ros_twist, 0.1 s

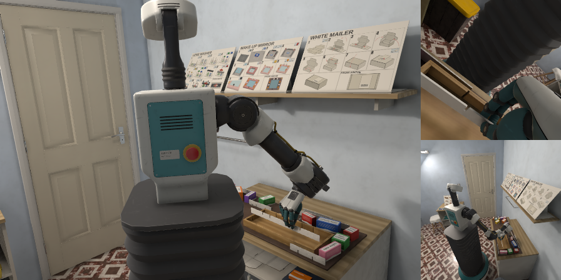R 258 -434 76, 2 7 -100, -59 80 5, 0, tips 15 39 124, 24 53 125, 6 53 126, -10 42 57, -21 41 52. Base. Camera -849 -32 699, 98 -7 -21, -9 -99 -6

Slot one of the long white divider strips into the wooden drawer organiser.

twist: {linear: {x: -0.004, y: -0.004, z: -0.026}, angular: {x: 0.06, y: 0.02, z: 0.05}}
gripper: {position: 0.000}
thumb: {thumb_x: 0.000, thumb_y: 0.000, thumb_z: 0.000}
index: {index_x: 0.000, index_y: 0.000, index_z: 0.000}
middle: {middle_x: 0.000, middle_y: 0.000, middle_z: 0.000}
ring: {ring_x: 0.000, ring_y: 0.000, ring_z: 0.000}
little: {little_x: 0.000, little_y: 0.000, little_z: 0.000}
cmd_vel: {linear: {x: 0.000, y: 0.000}, angular: {z: 0.00}}
